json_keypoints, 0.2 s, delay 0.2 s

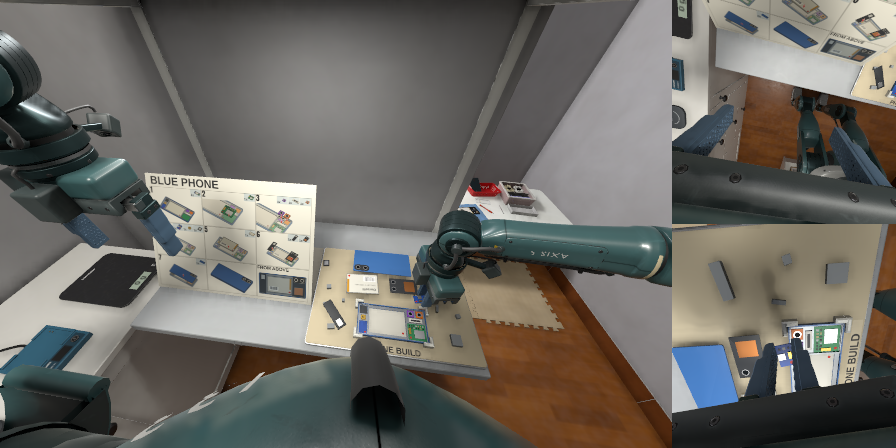R 398 -159 68, 0 0 -100, -99 -16 0, 17. L 290 324 306, 1 0 -100, 0 -100 0, 110. Base. Camera 112 10 542, 73 9 -68, 13 -99 0
{"right": {"points": [397.1, -159.4, 188.3, 416.0, -156.5, 68.4, 379.0, -162.4, 68.2]}, "left": {"points": [289.5, 324.3, 425.9, 290.2, 258.7, 306.2, 290.0, 388.7, 305.6]}, "base": [0.0, 0.0, 0.000]}

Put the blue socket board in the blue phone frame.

{"right": {"points": [370.6, -88.4, 185.7, 381.2, -75.1, 65.6, 359.2, -102.2, 65.7]}, "left": {"points": [289.2, 324.5, 425.9, 289.9, 258.9, 306.2, 289.8, 388.9, 305.6]}, "base": [-0.1, -0.1, 0.000]}
